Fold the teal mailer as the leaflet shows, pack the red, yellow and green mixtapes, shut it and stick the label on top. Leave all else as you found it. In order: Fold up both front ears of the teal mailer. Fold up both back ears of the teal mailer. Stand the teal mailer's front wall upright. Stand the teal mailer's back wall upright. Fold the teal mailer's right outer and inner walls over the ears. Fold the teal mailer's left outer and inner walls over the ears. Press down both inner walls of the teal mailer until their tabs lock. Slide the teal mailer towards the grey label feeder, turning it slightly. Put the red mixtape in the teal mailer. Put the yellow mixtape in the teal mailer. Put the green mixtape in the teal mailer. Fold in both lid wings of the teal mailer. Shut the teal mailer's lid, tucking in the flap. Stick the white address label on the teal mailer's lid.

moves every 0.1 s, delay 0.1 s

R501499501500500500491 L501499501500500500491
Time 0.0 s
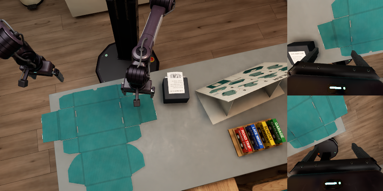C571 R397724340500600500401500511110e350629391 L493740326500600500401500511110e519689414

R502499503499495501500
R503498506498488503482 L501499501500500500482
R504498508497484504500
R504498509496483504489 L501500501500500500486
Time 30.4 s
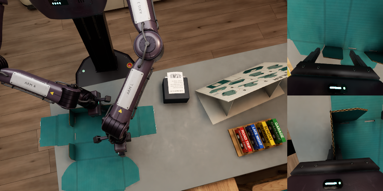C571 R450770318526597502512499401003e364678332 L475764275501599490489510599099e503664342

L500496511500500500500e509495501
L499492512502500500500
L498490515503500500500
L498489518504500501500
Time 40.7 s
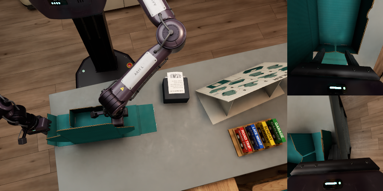C571 R391769286535591477407533487000e323674353 L471754302500600499488501599067e522657348

R504480501500500492500
R507479502499501491540 L501510504
R513480503498501490527 L501510504
R518481503498501490500
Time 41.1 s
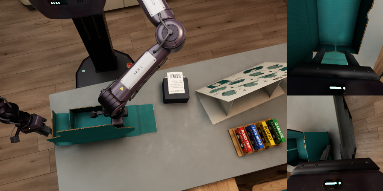C571 R392761286546586476411544488037e318671356 L471754302501600499489501599066e522657348

R523483504498502491500
R526485504497502493500
R528487504497502495500
R530490504497502497500
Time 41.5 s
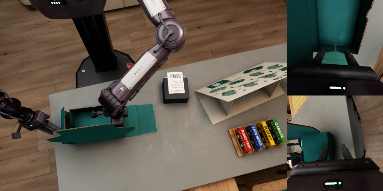C571 R401754287555578471417554489042e316671359 L471754302500600499489501599066e522657348

R529494504496502501500e508505492
R526498503497501505500
R524499502497501507500
R523500502497501509500
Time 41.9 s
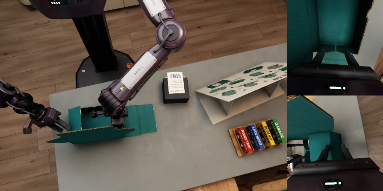C571 R413751288551579466415551489041e319673356 L471754302500600499489501599067e522657348

R518507503498500512500
R509513502498500515500
R503517501498500517500
R501519501498500517500
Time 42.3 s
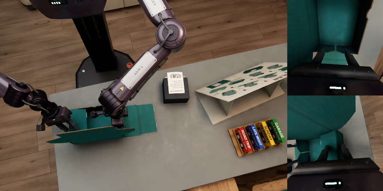C571 R418754289536585462407534487042e327677350 L471754302500600499489501599067e522657348

R501520501496500517500
R501518501494500515496
R500517501490501513500
R499515501488501511484e511504495
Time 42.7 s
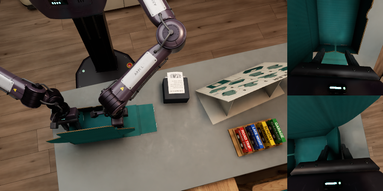C571 R420762289516588455402511486042e336681345 L471754302500600499489501599067e522657348

R497509501492501507500
R499504501497500503490
R497504501500500502490
R496504501501500501490
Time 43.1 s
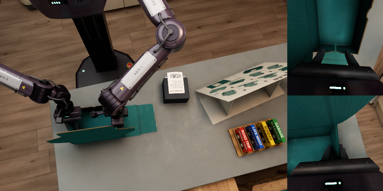C571 R418764289508583445401500486025e338681344 L471754302500600499489501599067e521657348

R493504500501500501490
R492504500
hold
R493503500501501501490
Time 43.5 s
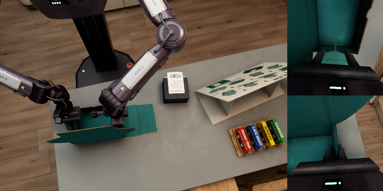C571 R417764289508584446401501486020e337681345 L471754302500600499489501599067e522657348

R493503500501501501490
R494502500500500501491
R495502500500500501492
R495502500500500502492
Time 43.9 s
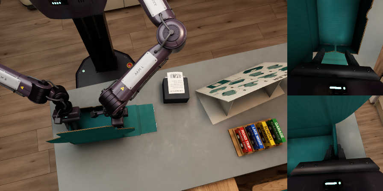C571 R417764289509584446401501486015e337681345 L471754302500600499489501599067e522657348

R495501500500501502492
R496501500501501501493
R496501500501500501493
R496501500500500501494
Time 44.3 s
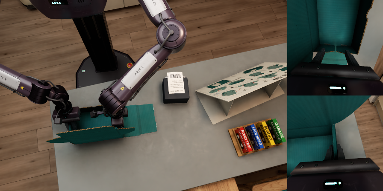C571 R416764289508584446401501486012e337681345 L471754302500600499489501599067e522657348

R497501500500500501494
R497501500500500501495
R497501500500501501495
hold
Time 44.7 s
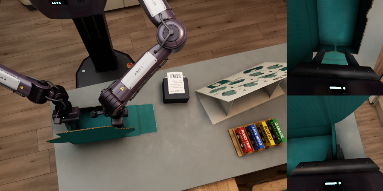C571 R416765289508584446401501486010e336681345 L471754302500600499489501599067e522657348

hold
R498500500
hold
hold
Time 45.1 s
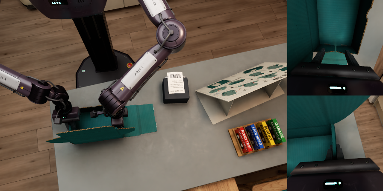C571 R416765289508584446401500486009e337681345 L471754302500600499489501599067e522657348

hold
hold
hold
hold
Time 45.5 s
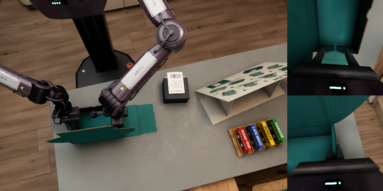C571 R416765289508584446401500486009e337681345 L471754302500600499489501599067e522657348

R498504500 L506493504500496501500
R498507500 L511479504498491501490
R498508500 L514479501496487502500
L517491501496484503485
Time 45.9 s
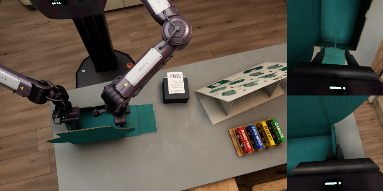C571 R416765289508584446401500486009e337681345 L474748303499600497480503598066e526655350

L518499500496483504500
L518501499496483504485
L518500500496483503500
R498508500500500500500 L518500501496483503494
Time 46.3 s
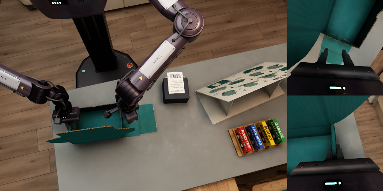C571 R416765289508584446401500486009e337681345 L482747303495599490455507589046e535656357

L518501500496482503500
L518501499495482503495
L518501501495483503500e513500516
L518500500496483503494e513498516
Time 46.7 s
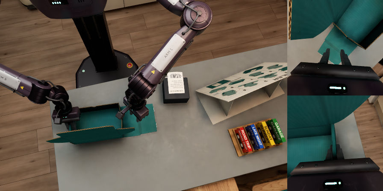C571 R416765289508584446401500486009e337681345 L491748303495598482432510573035e542657365

L517501500496483503500e512500516
L517502500495483503494
L518504500495483503500
L518505500496483503494
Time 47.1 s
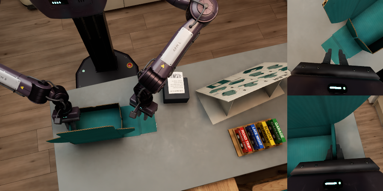C571 R416765289508584446401500486009e337681345 L499749303496596473415511551023e548657373

L518508501496483503500
L518511500495483504495
L517513500495483504500
L517513500496482503496
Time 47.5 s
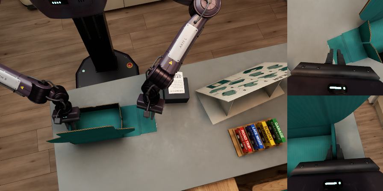C571 R416765289508584446401500486009e337681345 L507753303499594466404508526012e551659380

L518512500496482503500
L518512500495483503494
L517513501495483503500
L516512501496484503500e501502504
